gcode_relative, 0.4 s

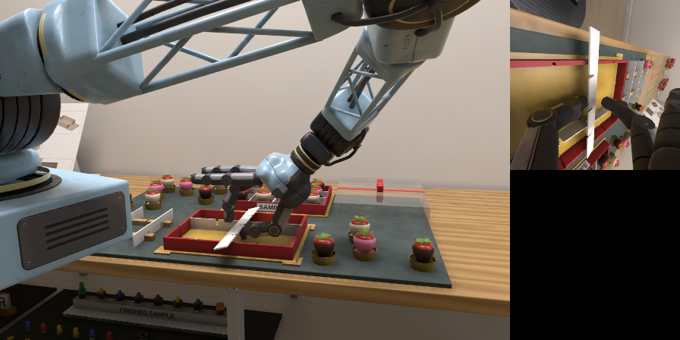R 512 -49 57, -24 67 -70, -23 67 71, 22, tips 0 -24 176, 30 123 158, 0 22 178, -30 125 157. Camera -206 -567 353, 81 54 -21, 55 -83 -2

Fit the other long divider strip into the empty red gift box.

G91 G1 X0.0 Y-0.1 Z0.5 A0.0 B0.0 C0.0 S16.0
M100 (thumb) 0.0 4.4 -0.2
M100 (middle) 0.0 -4.3 -0.1
